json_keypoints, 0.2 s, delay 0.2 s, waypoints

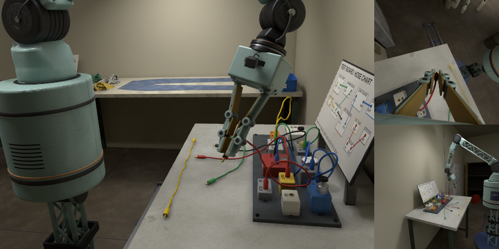R -135 -570 195, -27 37 -89, 51 84 19, 12. Base. Camera -886 -612 501, 93 18 -31, 17 -98 -5
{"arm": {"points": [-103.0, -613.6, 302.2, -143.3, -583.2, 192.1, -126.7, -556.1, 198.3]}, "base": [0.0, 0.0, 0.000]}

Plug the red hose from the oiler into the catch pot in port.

{"arm": {"points": [-122.6, -664.2, 332.4, -127.4, -647.4, 213.3, -118.4, -629.9, 217.1]}, "base": [0.2, 0.0, 0.001]}
